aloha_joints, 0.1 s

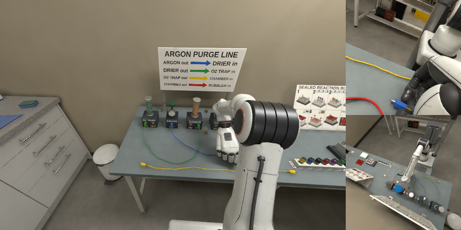R joints 7 27 98 -51 113 149, 468 -146 849, -2 -25 -97, -100 7 1, 5, tips 24 45 155, 26 82 157, 9 61 105, -14 57 94, -30 56 84. Torso joints 412. Base. Camera 28 161 1491, 79 4 -62, 6 -100 0
[0.130, 0.467, 1.717, -0.883, 1.971, 2.593, 0.04, 0.024, 0.045, 0.155, 0.026, 0.082, 0.157, 0.009, 0.061, 0.105, -0.014, 0.057, 0.094, -0.030, 0.056, 0.084, 0.412, 0.000, 0.000, 0.000]

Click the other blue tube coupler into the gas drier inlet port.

[0.131, 0.465, 1.719, -0.881, 1.969, 2.593, 0.00, 0.024, 0.049, 0.155, 0.026, 0.076, 0.157, 0.009, 0.062, 0.105, -0.014, 0.057, 0.093, -0.030, 0.056, 0.084, 0.412, 0.000, 0.000, 0.000]
